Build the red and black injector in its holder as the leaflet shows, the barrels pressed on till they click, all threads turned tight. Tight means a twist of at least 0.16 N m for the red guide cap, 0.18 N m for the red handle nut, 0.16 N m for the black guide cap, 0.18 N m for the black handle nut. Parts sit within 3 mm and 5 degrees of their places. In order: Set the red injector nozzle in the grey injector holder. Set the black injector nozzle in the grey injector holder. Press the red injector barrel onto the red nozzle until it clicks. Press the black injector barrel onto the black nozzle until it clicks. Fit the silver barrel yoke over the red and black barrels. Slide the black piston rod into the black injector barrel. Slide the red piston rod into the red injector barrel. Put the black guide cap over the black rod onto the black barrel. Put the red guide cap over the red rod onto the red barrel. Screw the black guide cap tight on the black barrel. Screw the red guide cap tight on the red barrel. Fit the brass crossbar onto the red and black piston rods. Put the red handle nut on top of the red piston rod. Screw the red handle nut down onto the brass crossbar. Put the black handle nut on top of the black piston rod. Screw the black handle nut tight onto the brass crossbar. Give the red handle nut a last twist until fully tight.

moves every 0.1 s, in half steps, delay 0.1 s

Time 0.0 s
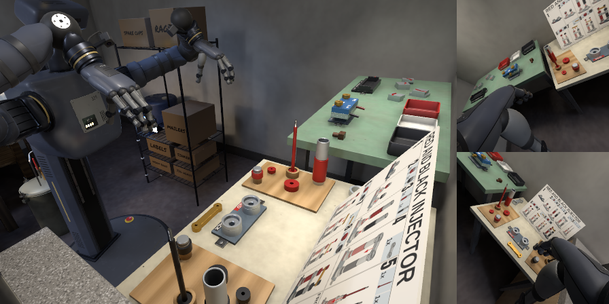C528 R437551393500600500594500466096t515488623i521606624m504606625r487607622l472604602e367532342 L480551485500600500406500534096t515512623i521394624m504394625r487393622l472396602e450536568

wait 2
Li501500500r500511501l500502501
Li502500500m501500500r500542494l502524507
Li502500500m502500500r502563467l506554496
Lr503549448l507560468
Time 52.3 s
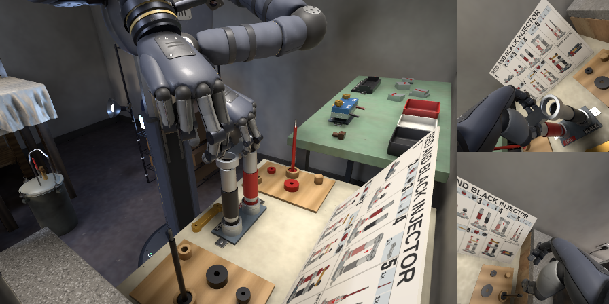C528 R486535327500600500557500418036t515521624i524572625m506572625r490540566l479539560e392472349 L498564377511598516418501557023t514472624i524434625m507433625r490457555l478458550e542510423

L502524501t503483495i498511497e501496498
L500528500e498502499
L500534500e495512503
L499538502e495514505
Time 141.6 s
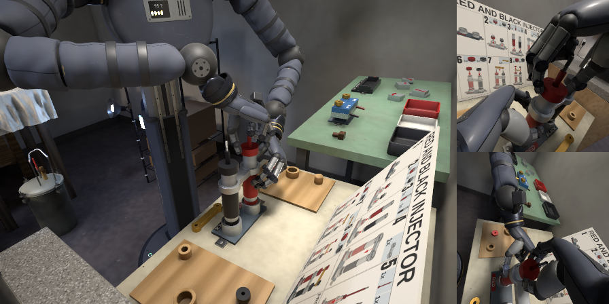C528 R504567386499600500595501532034t516523624i524573625m506572625r490543556l478542551e406510355 L505590387433557453443500582030t516476624i524432626m506431625r490457556l478459551e551540501

R499504502500596500500t502520495i499488498m500490497
R501504502498604499500i499489498
R501504502498612501500
R501502502499616502500e579564567
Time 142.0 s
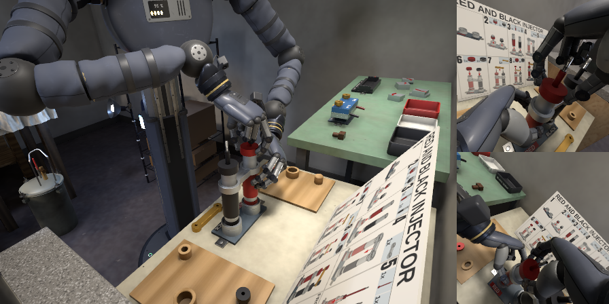C528 R504567386500600501590500456035t515523624i524573625m506572625r490543556l478542551e408523363 L505590387433557453443500582030t515476624i524432626m506431625r490457556l478459551e551540501

R501502502500612500500
R501502502498574501500t503522494i498488498
R499502504498528501500
hold
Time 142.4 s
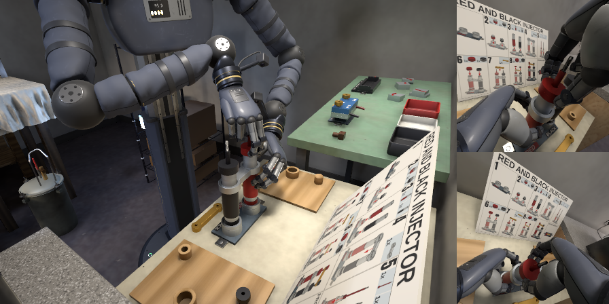C528 R504567387501600500536500407035t515522624i524573625m506572625r490543556l478542551e423535376 L505590387433557453443500582030t515476624i524432626m506431625r490457556l478459551e551540501

hold
R500500500t502520495i499489497
R502500501499492502500t501509498i499495499m500496499
R502500499499452502500t500499500i500501500m500501500e467476462
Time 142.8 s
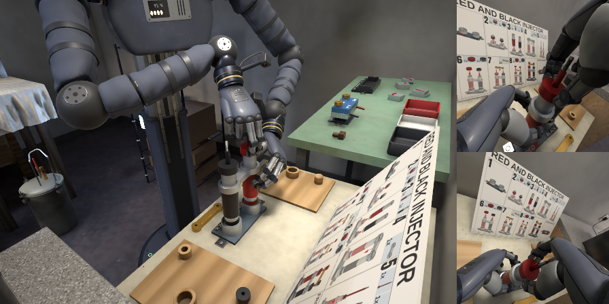C528 R504567387501600500534500406035t515523624i524573625m506572625r490543556l478542551e423535376 L505590387433557453443500582030t515476624i524432625m506431625r490457556l478459551e551540501

R499500498502408501500t500498500i500502500m500502500
R495500497502388501500t499498500i500503500m500503500
R497500497502384499500t499497500i500503500m500504500e428432437
R500498500502390499500t499495500i500503500m500504500r500499502l500499501
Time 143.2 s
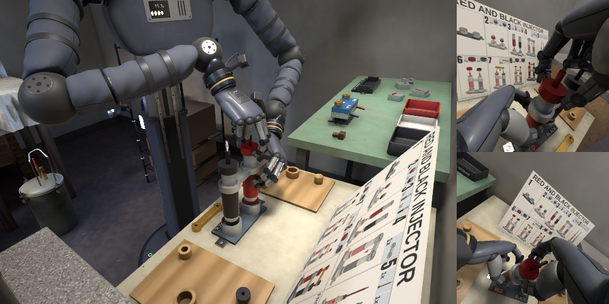C528 R504567386499600500580501440040t516520624i524576625m506574625r490543556l478542551e412527366 L505590387433557453443500582030t515476624i524432625m506431625r490457556l478459551e551540501

R502498499501396498500t500496500r500498506l500499503e474418451
R502498499501406498500t500498500r500499504l500499503
R501498496502418499500i500499500r500497504l501498506
R501498496502424499500m501500500r500498504l500499503
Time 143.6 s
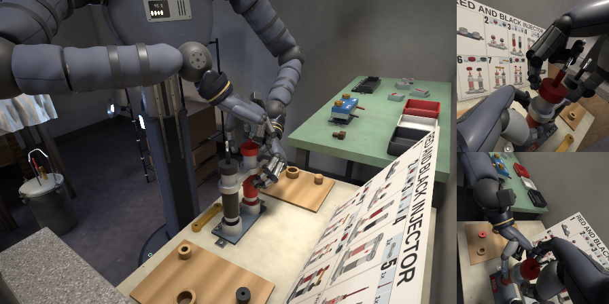C528 R504567386499600499599501514048t515516624i524579625m506578625r490541560l478541554e406510355 L505590387433557453443500582030t515476624i524432625m506431625r490457556l478459551e551540501

R503496497502424499500l500500503
R505498497502422501500r500500502l500500502
R504500499500420500500r500500502
R504500501501408498500
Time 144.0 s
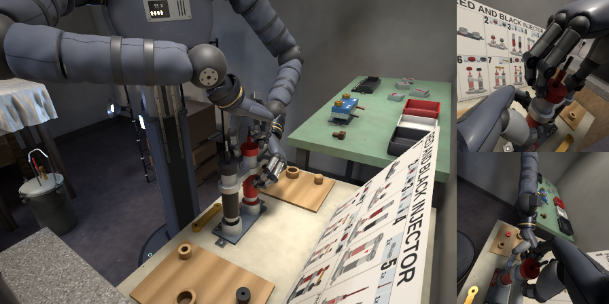C528 R504567386499600500575501566048t515516624i524578625m507578625r490539564l478540558e412504353 L505590387433557453443500582030t515476624i524432625m506431625r490457556l478459551e551540501

R502500501500394500500r500501501l501500501
R504500501500386500500
R506500502500384500500e610482538
R503500503500384500500
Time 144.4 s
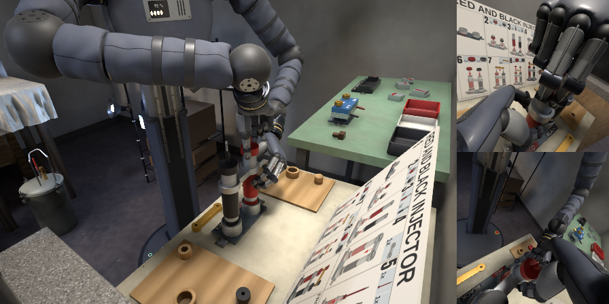C528 R504567385500600500519500598048t515516624i524578625m507578625r490540566l479539559e430505358 L505590387433557453443500582030t515476624i524432625m506431625r490457556l478459551e551540501

R502498501498384501500
R502500501498384501500e585476552
R502500501498384501500
R500500500498418501500
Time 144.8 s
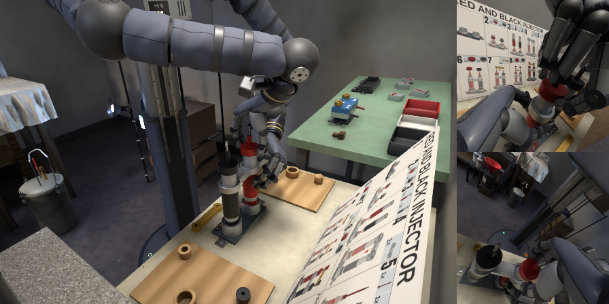C528 R505567386500600501428500569048t515516624i524578625m507578625r490540566l479539559e451501368 L505590387433557453443500582030t515476624i524432625m506431625r490457556l478459551e551540501

R501500498498466501500
R499502498498492499500
hold
hold
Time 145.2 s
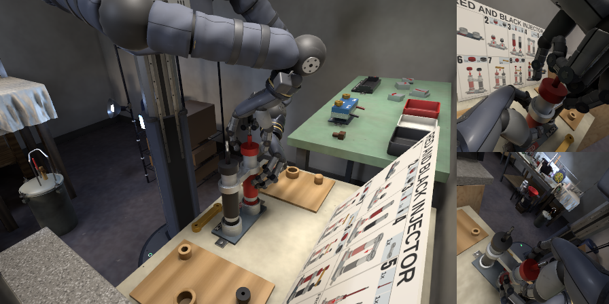C528 R505567386500600500408500539048t515516624i524578625m507578625r490540566l479539559e456499372 L505590387433557453443500582030t515476624i524432625m506431625r490457556l478459551e551540501

Rt500502500i500498500m500498500
Rt500505500i500495500m500495500
Ri500495500m500495500
Rt500504500i500495500m500495500
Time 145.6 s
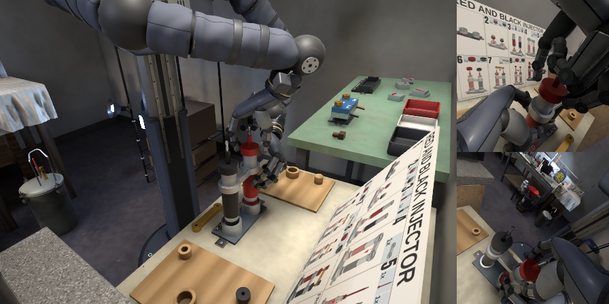C528 R505567386500600500408500539044t515517624i524576625m507576625r490540566l479539559e456499372 L505590387433557453443500582030t515476624i524432625m506431625r490457556l478459551e551540501

Rt500504500i500501500m500499500
R502500499t500502500i500498500m500498500
Rt501515497i499491498m499492497r500500498l500500499
Rt502527492i498484496m499485495r500500497l500500497
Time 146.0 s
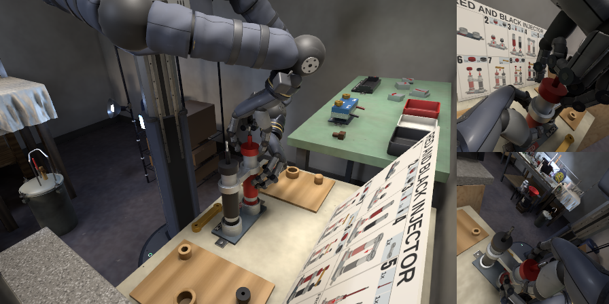C528 R505567386500600500408500539039t515521624i524575626m507574626r490540566l479539559e456499372 L505590387433557453443500582030t515476624i524432625m506431625r490457556l478459551e551540501

Rt502529491i498484496m499485495r500500497
Rt503530491i498483496m500484495r500500497l501500497 L499506502
R500502500500502500500t503530490m500483494r500500497
R500504500500536500500t503529491m500484495r500500497l501501498
R501504498500582500500t503528491i498484496m500485495r500500497l500500498
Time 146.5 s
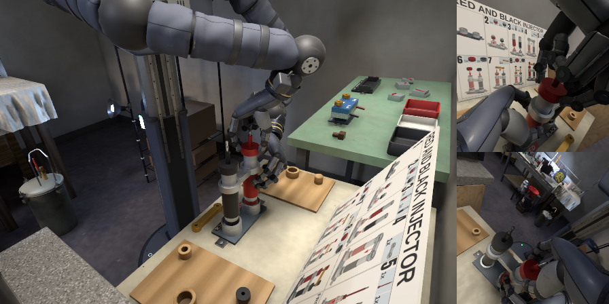C528 R505567386500600500408500539034t515523624i524572625m506572625r490540561l479539556e456499372 L505590387433557453443500582030t515476624i524432625m506431625r490457556l478459551e551540501

R499504496500608500500t503526492i498485496m500486495l500500498
R497504495500616500500t503523493i498487497m500488496r500501497l500500498
R497504497501618498500t503521495i498488498m500489497l500501498
R499504498501618498500t503520495
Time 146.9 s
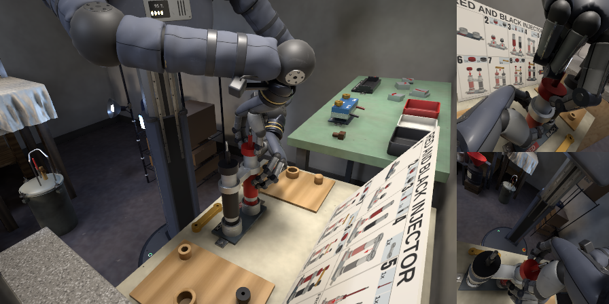C528 R505567386500600499447500585034t515523624i524572625m506572625r490540559l479540553e443505365 L505590387433557453443500582030t515476624i524432625m506431625r490457556l478459551e551540501

R499504498500618500500r499501499l500501499e390522464
R499504498500618500500t501518495i499488497m500490497l500501499
R497504497501606498500i499489497r500502499
R497502497501592498500t501519495i498488497e426498484
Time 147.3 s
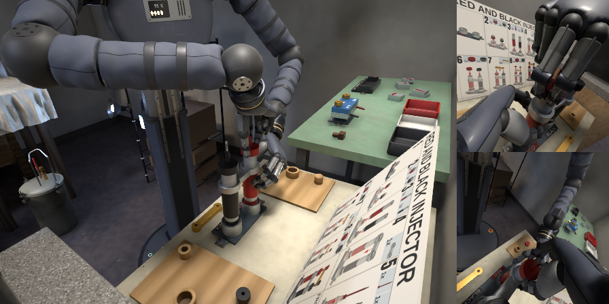C528 R505567386499600499532501595035t516522624i524573626m506572625r490541557l478541551e420510357 L505590386433557453443500582030t515476624i524432625m506431625r490457556l478459551e551540501

R499502498501584498500t502524493i498486497m500487496e446486485
R499502498501580498500t503529491i498484496m500485495
R498504499500578500500t503530491i498483496
R498504501500578500500t503529491 Lt501473492i498515496
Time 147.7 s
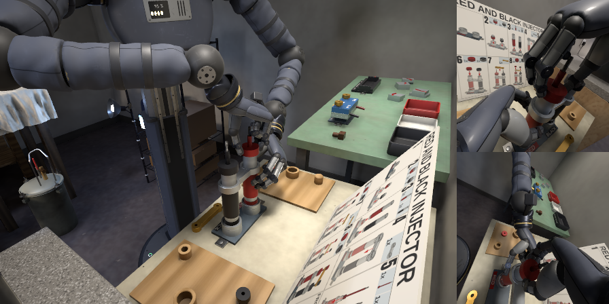C528 R504567386500600500589500546035t515523624i524572625m506572625r490543556l478542551e408509354 L505590386433557453443500582030t515476624i524432625m506431625r490457556l478459551e551540501

R498504501500584500500t503527491i497484496
R498504499500592500500t503524493i497486497m500487496
R500504500500600500500t503522494i498487497m500488496
R499504502499610502500t502520495i498488497m500489497e550568553 Lt501475492m500514495
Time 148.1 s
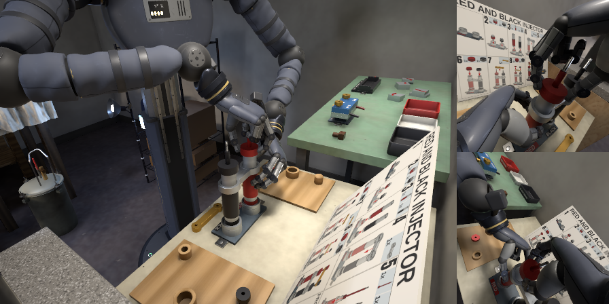C528 R504567386500600500599500484035t515523624i524572625m506572625r490543556l478542551e405518359 L505590387433557453443500582030t515476624i524432626m506431625r490457556l478459551e551540501

R499504502499616502500t502519495
R501504502499616502500m500490497
R501502502499594502500t502519496i498489498e575542560
R499502502498548501500t502522495i498488498m500489497
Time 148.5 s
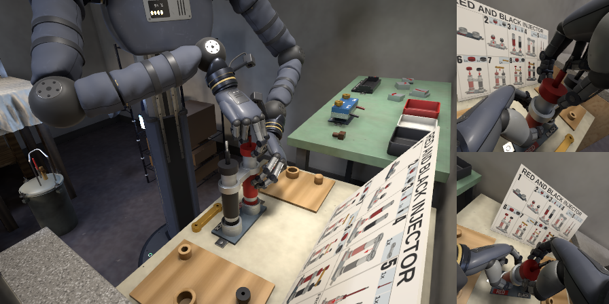C528 R504568386501600501553500415035t515522624i524572625m506572625r490543556l478542551e418533372 L505590387433557453443500582030t516476624i525432626m507431625r490457556l478459551e551540501

R498502501498514501500t503525493i498487497m500488496
Rt503524493
Rt502522494i498488497m500489497
Rt501516496i499491498m500492498
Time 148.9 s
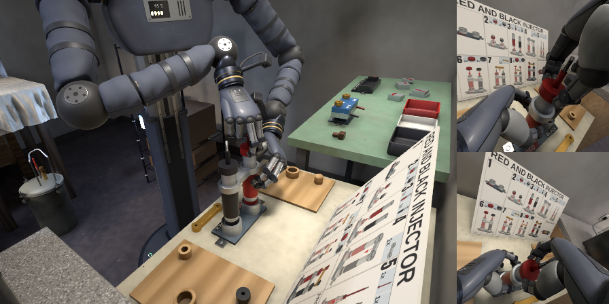C528 R504567387501600500533499406035t515522624i524572625m506572625r490543556l478542551e424535376 L505590387433557453443500582030t516477624i525432626m507431625r490457556l478459551e551540501

R502500501t500506499i500497499m500497499
R500500500501492502500t500499500i500501500m500501500
R501500498501450502500t500498500i500502500m500502500
R499500498500406500500t500497500i499503500m500503500e429458440
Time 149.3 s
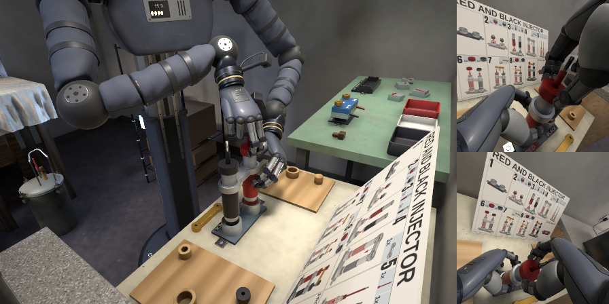C528 R504567387500600500534500406036t515521624i524573625m506573625r490543556l478542551e423534376 L505590387433557453443500582030t516477624i525432626m507431625r490457556l478459551e551540501

R497500497501388498500t499496500i500504500m500504500
R497498497502386499500t499496500r500498504l500499504
R500498500502390499500i500502500r500499504l500499503e449426445
R502498499501396498500t500499500r500498507l501498506 Lt501474492
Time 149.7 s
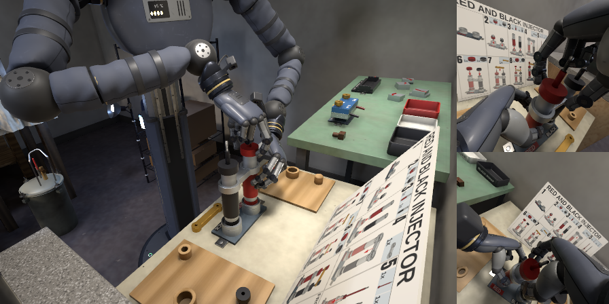C528 R504568386499600500591501458046t515517624i524577625m506577625r490542557l478541552e408524363 L505590387433557453443500582030t516477624i525432626m507431625r490457556l478459551e551540501

R503498497501406498500l500499503e497416458
R501498496502418499500r499500503l500500503
R502496494502424499500r500500502l500500502
R502498499502424501500r500500502l501499502
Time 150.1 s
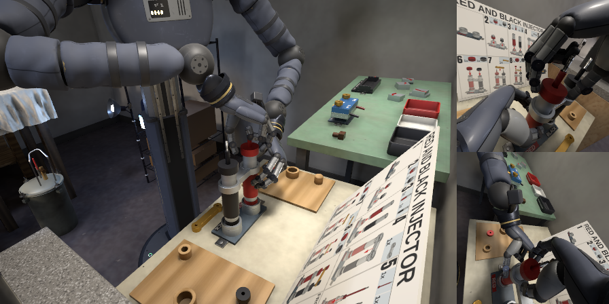C528 R504568386499600500596501528047t515516624i524578625m506578625r490540563l478540557e407507354 L505590387433557453443500582030t516477624i525432626m507431625r490457556l478459551e551540501

R504498499500422500500l500500501
R504500499501420498500r500500501l500500501
R502500501500408500500
R502500501500394500500
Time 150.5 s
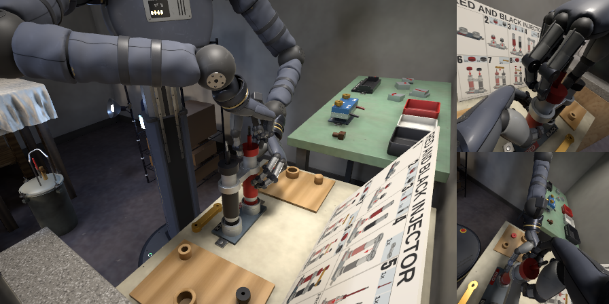C528 R504567386500600500564501577047t515516624i524578625m506578625r490540565l478539559e415504354 L505590387433557453443500582030t516477624i525432626m507431625r490457556l478459551e551540501

R504500501502386501500
R504500501500384500500
R504498501500384500500e606478545
R502500501498384501500
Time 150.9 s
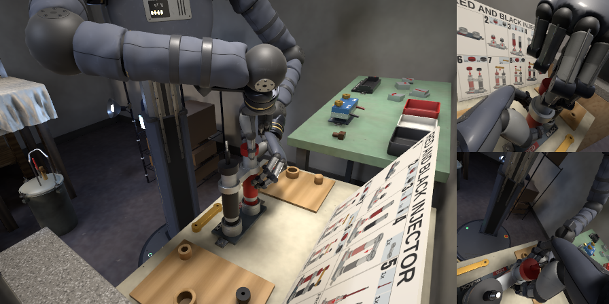C528 R505567386500600500486500599047t515516624i524578625m506578625r490540566l478539559e436505361 L505590387433557453443500582030t516477624i525432626m507431625r490457556l478459551e551540501

R501500502498384501500
R501500502498384499500e569472543
R500500500498418499500
R501500498498466501500
